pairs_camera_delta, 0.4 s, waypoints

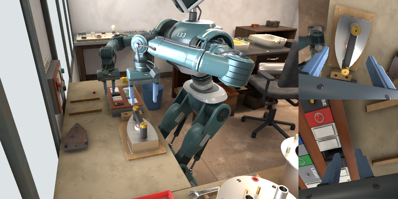R -211 -42 1179, -1 90 44, -96 11 -25, 29. L -20 1 813, 0 90 44, -96 12 -23, 75. Base. Camera 560, 0 -89 -45

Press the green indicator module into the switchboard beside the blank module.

R: position x=+1 y=+2 z=+1 rotation rx=+0.0 ry=+0.0 rz=+0.1 | L: position x=+0 y=+0 z=+0 | base forward=+0 left=+0 turn_left=+0.0
